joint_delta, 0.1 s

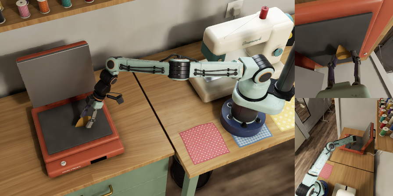R joints 50 74 -54 54 -58 4 19, 289 -526 92, 42 -32 -85, 61 79 1, 40. Camera 913 -33 1143, -59 -24 -77, -38 92 0

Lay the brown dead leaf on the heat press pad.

R566552553335570587626497
